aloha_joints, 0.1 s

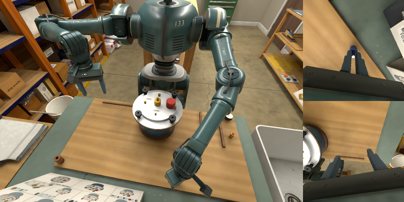R joints 102 64 -91 119 -81 95 37, 387 -261 265, 1 1 -100, 32 -95 0, 70. L joints 81 8 -107 39 -81 72 -110, 612 126 57, 0 0 -100, 63 -77 0, 12. Torso joints 484. Base. Camera 774 51 676, -67 -12 -74, -16 99 -1
[1.417, 0.140, -1.869, 0.673, -1.418, 1.252, -1.923, 0.11, 1.775, 1.110, -1.588, 2.080, -1.413, 1.662, 0.647, 0.64, 0.484, 0.000, 0.000, 0.000]

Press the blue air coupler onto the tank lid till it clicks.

[1.418, 0.145, -1.869, 0.681, -1.419, 1.249, -1.919, 0.00, 1.775, 1.110, -1.588, 2.080, -1.413, 1.662, 0.648, 0.64, 0.484, 0.000, 0.000, 0.000]
